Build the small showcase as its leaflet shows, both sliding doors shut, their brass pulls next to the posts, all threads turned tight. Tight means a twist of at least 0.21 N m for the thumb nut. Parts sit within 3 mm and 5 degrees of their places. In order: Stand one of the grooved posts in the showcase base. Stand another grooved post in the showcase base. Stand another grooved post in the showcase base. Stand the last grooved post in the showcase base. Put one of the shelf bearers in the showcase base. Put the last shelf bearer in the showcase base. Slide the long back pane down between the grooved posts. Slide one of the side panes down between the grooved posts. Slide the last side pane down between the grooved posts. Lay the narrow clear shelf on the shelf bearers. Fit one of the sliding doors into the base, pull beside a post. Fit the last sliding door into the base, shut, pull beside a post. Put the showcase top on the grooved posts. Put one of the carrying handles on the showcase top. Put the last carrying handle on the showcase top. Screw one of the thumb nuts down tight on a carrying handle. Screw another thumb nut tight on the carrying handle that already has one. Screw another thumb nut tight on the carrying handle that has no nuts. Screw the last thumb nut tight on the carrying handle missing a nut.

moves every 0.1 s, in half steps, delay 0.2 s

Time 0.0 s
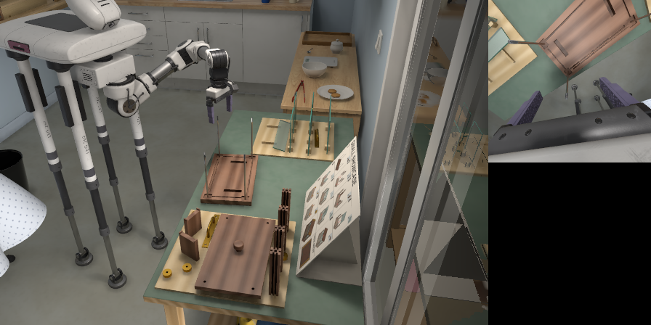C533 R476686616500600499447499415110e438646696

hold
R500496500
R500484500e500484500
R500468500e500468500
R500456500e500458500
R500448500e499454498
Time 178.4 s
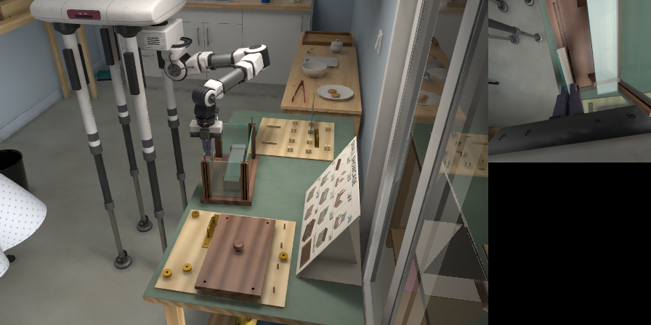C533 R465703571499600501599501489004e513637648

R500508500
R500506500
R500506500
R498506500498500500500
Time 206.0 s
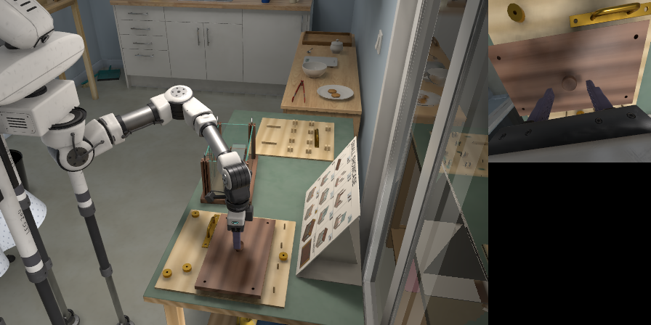C533 R493722479501600500511500599062e447641554

R500540500e502524502
R500534500498502500500e502514500
R498524500e500512502
R500512500500500500500
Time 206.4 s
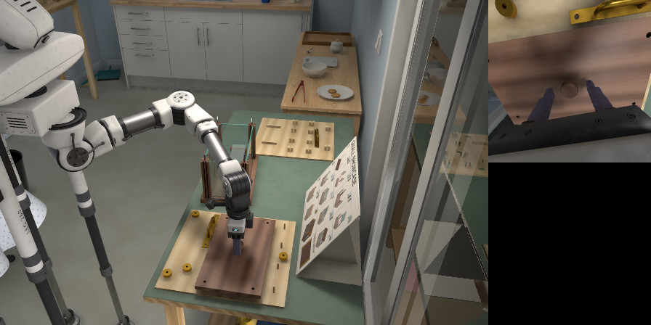C533 R493729479501600500511500599062e448646554

hold
hold
R500498500500500500460
R500498500500500500460
R500500500500500500460
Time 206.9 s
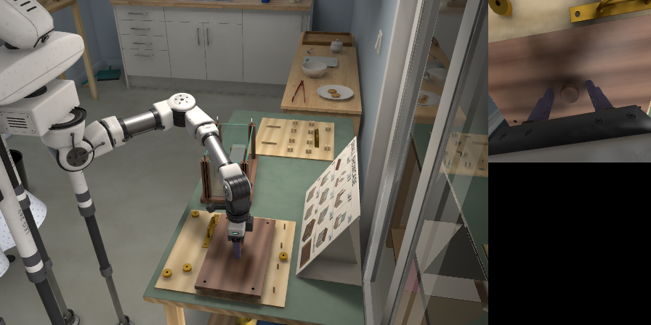C533 R493732479500600499512501599062e449648554

hold
R500500500500500500460
R500500500500500500467
hold
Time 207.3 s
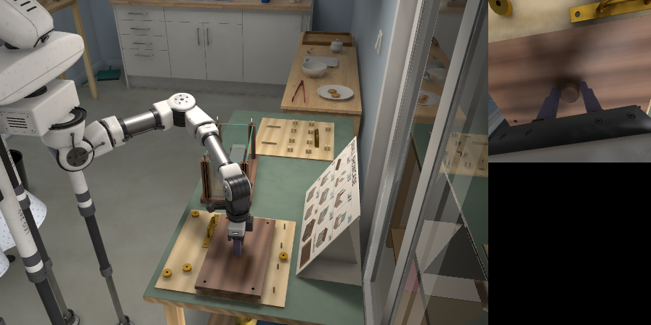C533 R493732479500600499512501599033e449648554

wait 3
R500484500
R500464500
R500434500
R500408500
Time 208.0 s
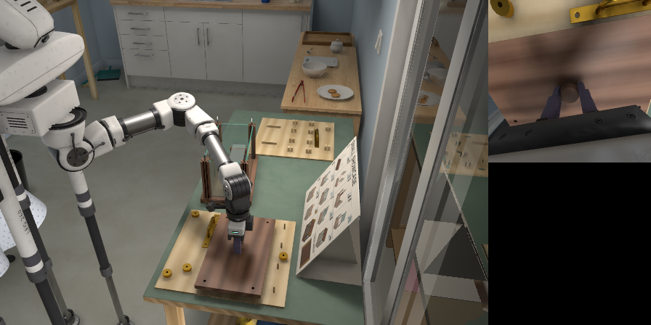C533 R493730479500600499512501599031e448647554

R500396500
R500394500
R500394500
R500392502
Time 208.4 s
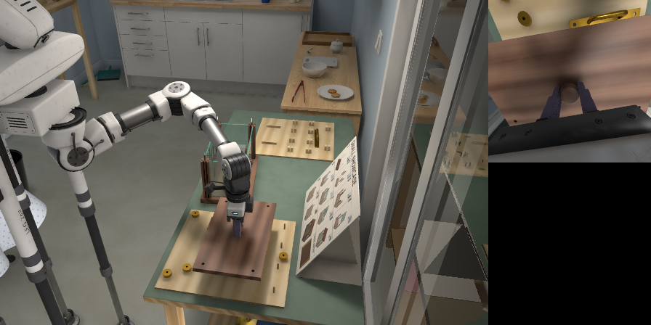C533 R493711479500600499512501599031e446638555

R498394508
R495400522
R489416549500498500500
R482436573500496500500
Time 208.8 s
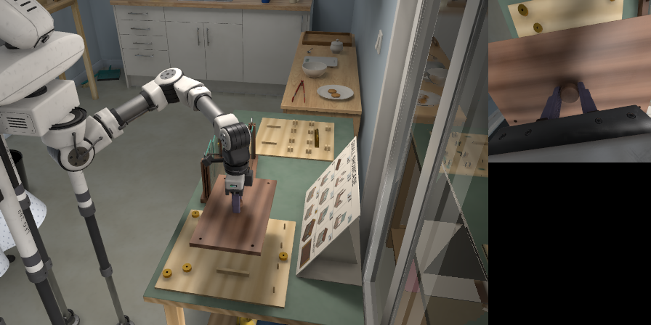C533 R493689480500600499512501599031e443627556

R479464589
R477484597500498500500
R475494600500496500500
R476494601
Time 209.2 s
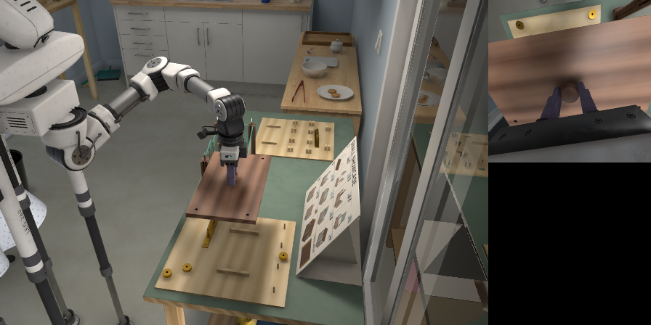C533 R490678497501600499510501599031e432621565

R476494601500496500500
R476496601
R475498600500496502500
R475496600
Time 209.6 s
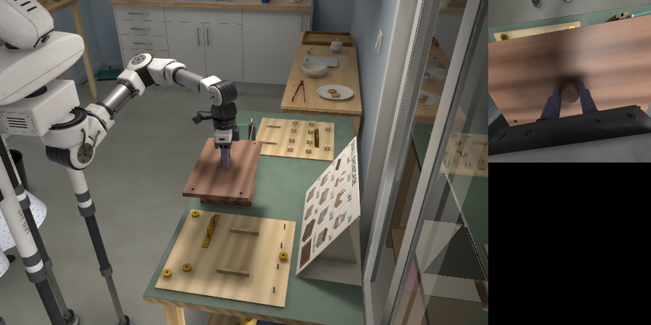C533 R484677519501600499508501600031e417622578

R477494599502496500500
R478494601
R475496600500496500500
R475496598
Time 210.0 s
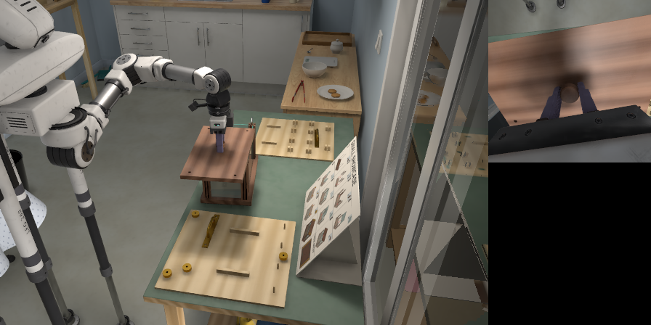C533 R479677542501600499506501600031e402625586

R479496587
R482498571500498500500
R489506547
R495514522502498500500
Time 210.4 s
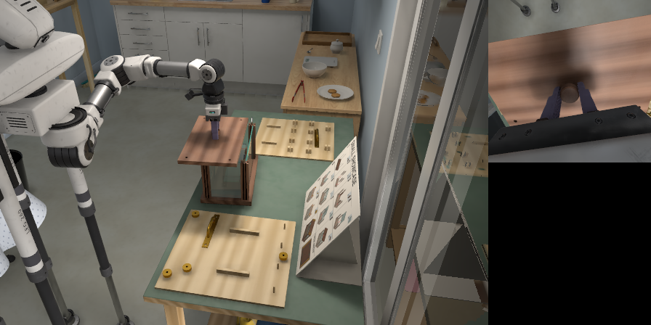C533 R475677560501600499504501600031e389627590

R498508508
hold
hold
R500496498
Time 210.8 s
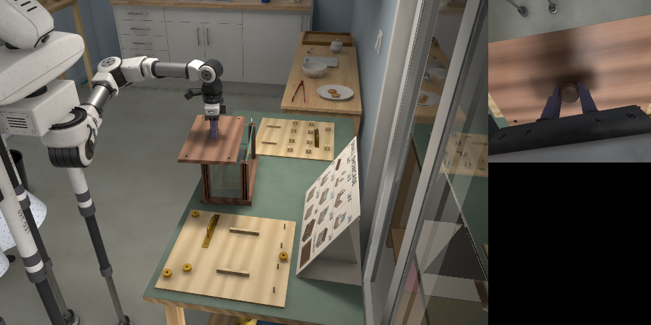C533 R473680567501600500503500600031e386629591

hold
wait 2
R507496512
R515498525
R526500541
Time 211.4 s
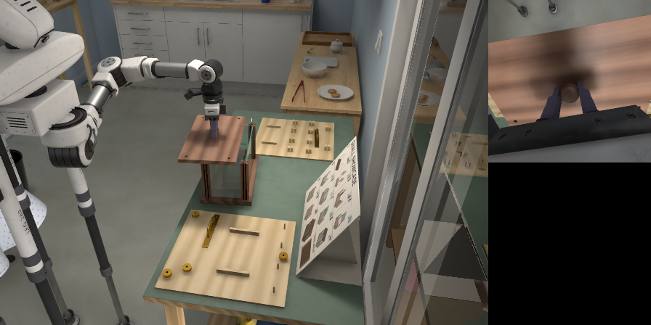C533 R473679567501600500503500600031e386629591

R535500554500500498500
R539500558
R537500556
R528502543502500498500
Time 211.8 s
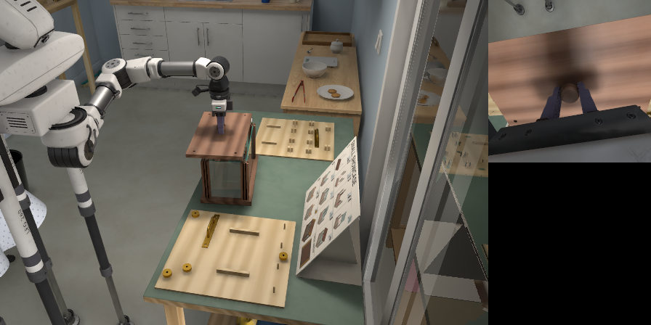C533 R480680577501600499503501600031e389631591

R520506529
R511508515
R504510506
R500506502
